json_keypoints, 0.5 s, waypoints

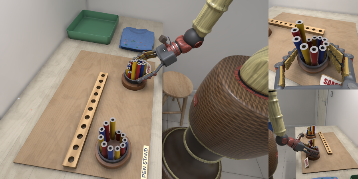R 496 -21 71, 73 38 -57, 47 -88 0, 98. Camera 435 506 553, 7 -65 -75, -97 -23 10
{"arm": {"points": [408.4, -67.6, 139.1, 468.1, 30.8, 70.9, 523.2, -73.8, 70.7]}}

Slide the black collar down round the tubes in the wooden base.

{"arm": {"points": [407.9, -66.5, 132.5, 468.6, 30.2, 64.0, 521.9, -71.8, 64.0]}}
